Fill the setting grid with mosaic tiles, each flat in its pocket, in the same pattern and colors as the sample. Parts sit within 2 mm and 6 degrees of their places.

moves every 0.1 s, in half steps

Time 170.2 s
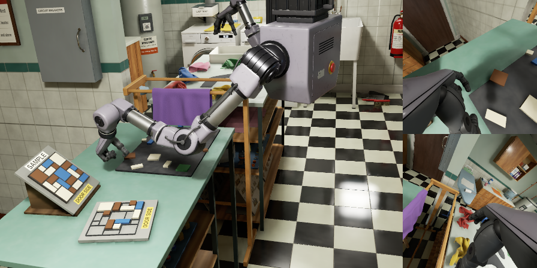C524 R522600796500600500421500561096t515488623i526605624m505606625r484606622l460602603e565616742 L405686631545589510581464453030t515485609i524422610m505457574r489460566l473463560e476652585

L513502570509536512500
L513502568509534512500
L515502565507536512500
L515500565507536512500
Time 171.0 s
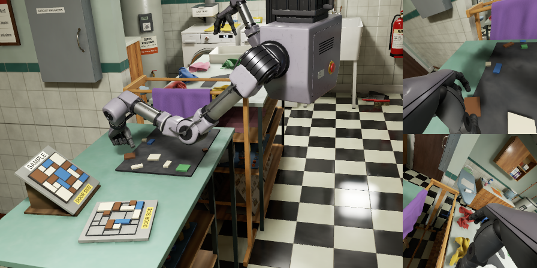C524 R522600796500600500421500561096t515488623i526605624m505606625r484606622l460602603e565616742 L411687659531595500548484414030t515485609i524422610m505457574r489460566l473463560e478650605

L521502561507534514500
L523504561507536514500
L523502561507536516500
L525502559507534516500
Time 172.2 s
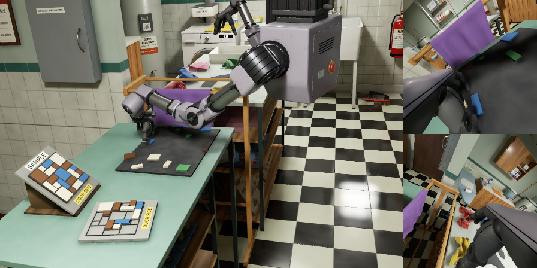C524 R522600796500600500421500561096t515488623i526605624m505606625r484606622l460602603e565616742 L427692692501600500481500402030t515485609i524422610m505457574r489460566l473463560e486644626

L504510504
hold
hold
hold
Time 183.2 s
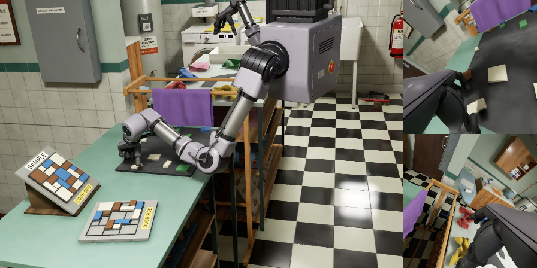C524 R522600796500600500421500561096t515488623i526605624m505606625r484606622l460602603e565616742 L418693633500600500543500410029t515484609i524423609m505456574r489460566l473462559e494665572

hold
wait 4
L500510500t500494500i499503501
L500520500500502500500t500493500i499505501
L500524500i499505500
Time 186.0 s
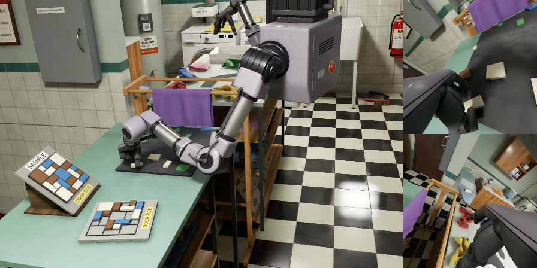C524 R522600797500600500421500561096t515488623i526605624m505606625r484606622l460602603e565616742 L418694631500600500542500409008t515472609i522442610m505456566r489460558l473462554e494664569

L495464424500506498500m500500497l500499498
L496470406502508496500m500499498r500499499l500499498
L496482398502510496500
L496494398502510496500
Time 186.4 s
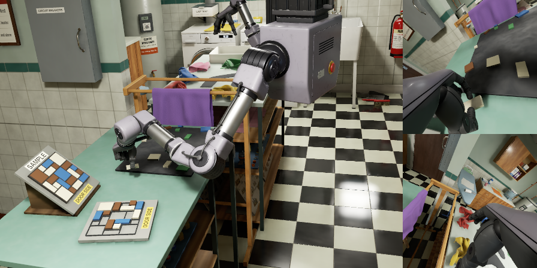C524 R522600796500600500421500561096t515488623i526605624m505606625r484606622l460602603e565616742 L417688612501600500537500407009t515472609i522442610m505455563r488458557l472461551e489652544

L496498398500508496500m500500499r500499499l500499499
L496500398500508496500
L496500398502508496500
L494500398502508496500
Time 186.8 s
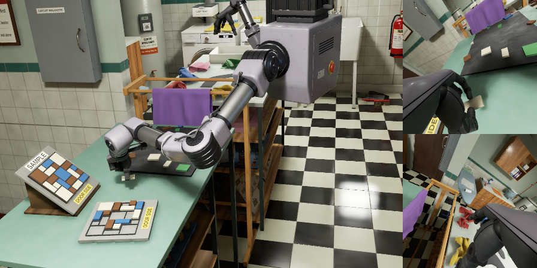C524 R522600796500600500421500561096t515488623i526605624m505606625r484606622l460602603e565616742 L416688590504600500531499405009t515472609i522442610m505455563r488457556l472460550e487628522

L494500400500508496500
L496500400500510496500
L496500398500510496500
L496500400502508496500
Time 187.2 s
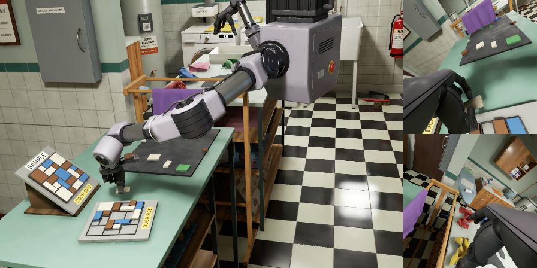C524 R522600796500600500421500561096t515488623i526605624m505606625r484606622l460602603e565616742 L415688568505600500525498403009t515472609i522442610m505455563r488457556l472460550e482604515

L496498398502508496500
L496498400500508496500
L496498400500508496500
L498502398500508496500
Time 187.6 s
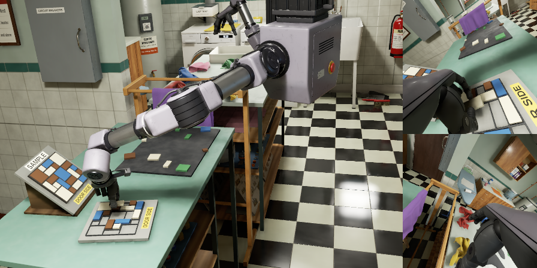C524 R522600796500600500421500561096t515488623i526605624m505606625r484606622l460602603e565616742 L413688546507600500519499402009t515472609i522442610m505455563r488457556l472460550e480599516

L496508396498508496500
L496516400498508496500
L499522422500506496500
L500520450500504496500
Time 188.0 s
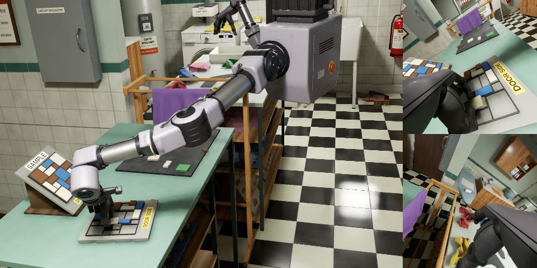C524 R522600796500600500421500561096t515488623i526605624m505606625r484606622l460602603e565616742 L413690526509600501514499401009t515472609i522442610m505455562r488457556l472460550e481614519

L501518474
L500514494
hold
hold
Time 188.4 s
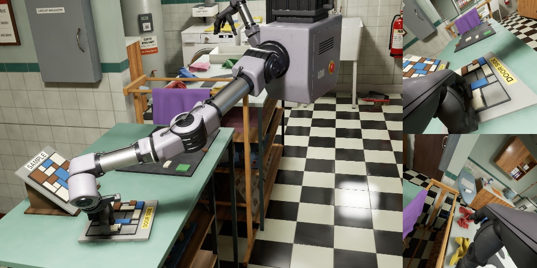C524 R522600797500600500421500561096t515488623i526605624m505606625r484606622l460602603e565616742 L413693523510599500513499401009t515472609i522442610m505455562r488457556l472460550e479619523

hold
hold
L500502500
hold
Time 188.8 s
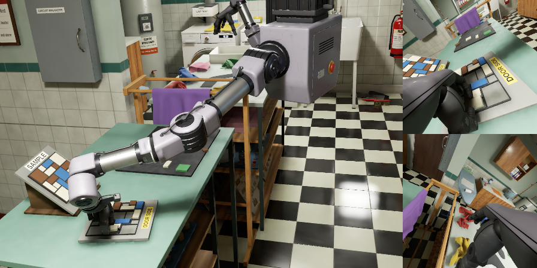C524 R522600796500600500421500561096t515488623i526605624m505606625r484606622l460602603e565616742 L413693523510599500513499401009t515472609i522442610m505455562r488457556l472460550e479619523

L500500500
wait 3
L500504502
L500508502500500498500
L500510502
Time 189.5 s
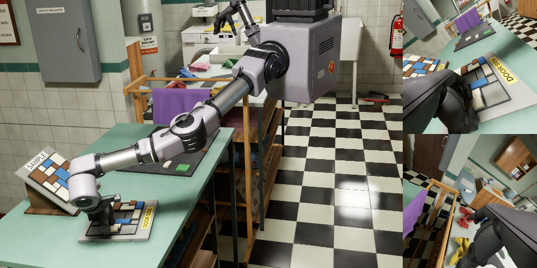C524 R522600796500600500421500561096t515488623i526605624m505606625r484606622l460602603e565616742 L413694523511599500513498401009t515472609i522442610m505455562r488457556l472460550e478620524

L498510502
L498508498498498500500
L496502500
L496500498
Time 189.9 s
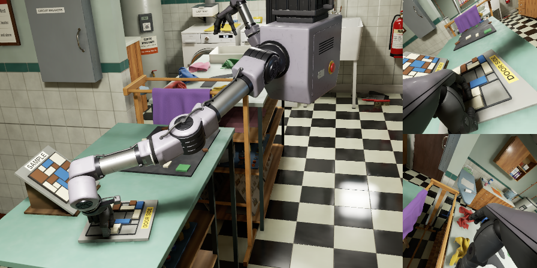C524 R522600796500600500421500561096t515488623i526605624m505606625r484606622l460602603e565616742 L412696523511599499513498401009t515472609i522442610m505455562r488457556l472460550e477621526

hold
hold
hold
Lt501496498i500504498
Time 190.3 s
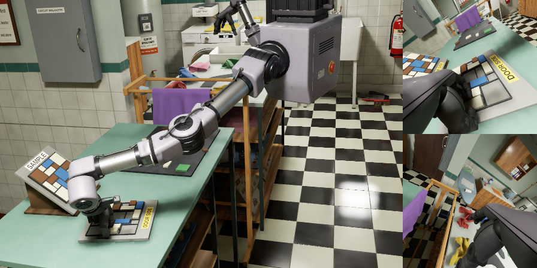C524 R522600797500600500421500561096t515488623i526605624m505606625r484606622l460602603e565616742 L412696523511599499513498401009t515472609i522442610m505455562r488457556l472460550e477621526

L500498500500500502500t500501500i500501500
Li500499500
Lt500501500
L498490500t500501500i500498500
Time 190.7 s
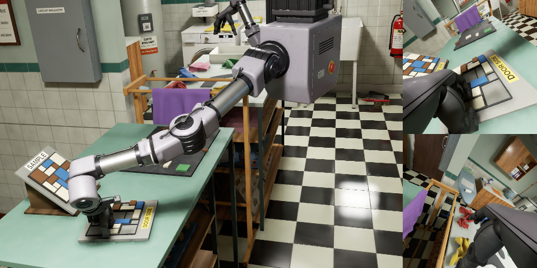C524 R522600796500600500421500561096t515488623i526605624m505606625r484606622l460602603e565616742 L412695523510599499513498401010t515473609i522441610m505455562r488457556l472460550e478621525

L498480504t500502500i500495500m500501503r500501502l500501502
L499474526t500505500i501492500m500501507r500501505l500501504
L502474554t500507501i501490500m500502507r500501505l500501505
L504476584t500507500i501490499m500501507r500501506l500501505
